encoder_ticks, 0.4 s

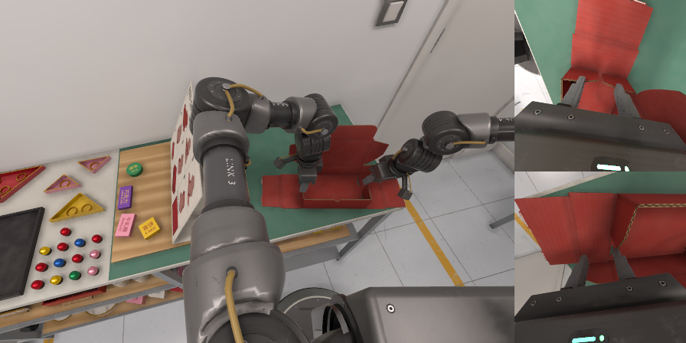R joints 80 23 -108 98 -56 -22 149, 522 -119 46, 22 16 -96, -23 97 11, 44. L joints 86 15 -111 92 -67 -5 75, 509 123 72, 1 0 -100, 100 -2 1, 54. Torso joints 817. Base. Camera 101 247 766, 54 3 -84, 0 -100 -3
2954,2306,816,3169,1410,1795,3740,44,3030,2218,780,3089,1282,1996,2902,54,817,0,0,2048

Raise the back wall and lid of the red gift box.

2896,2504,816,3123,1729,1897,3366,0,3013,2212,771,3053,1295,2003,2877,56,816,0,0,2048
